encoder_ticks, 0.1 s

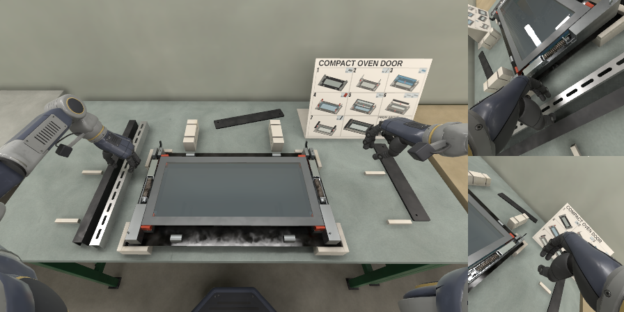R joints 94 81 -84 107 85 -52 -3, 466 -371 1031, 17 4 -99, 95 25 17, 17, tips 15 31 125, 24 63 125, 6 63 126, -10 40 66, -21 39 59. L joints 52 74 -86 51 98 -84 -94, 526 379 875, 0 25 -97, 0 97 25, 35, tips 15 -21 124, 24 -72 126, 7 -72 126, -10 -40 66, -22 -39 60. Torso joints 599. Base. Head 0 51. Camera 109 0 1454, 62 0 -78, 0 -100 0
3118,2966,1096,3266,3020,1460,2009,17,15,31,125,24,63,125,6,63,126,-10,40,66,-21,39,59,2645,2893,1068,2629,3160,1093,980,35,15,-21,124,24,-72,126,7,-72,126,-10,-40,66,-22,-39,60,599,0,0,2048,2048,2631

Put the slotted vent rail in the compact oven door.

3118,2967,1096,3266,3020,1460,2009,17,15,31,125,24,63,125,6,64,126,-10,40,66,-21,39,59,2644,2881,1067,2623,3153,1103,972,36,15,-22,124,24,-72,126,7,-72,126,-10,-40,66,-21,-39,60,599,0,0,2048,2048,2631
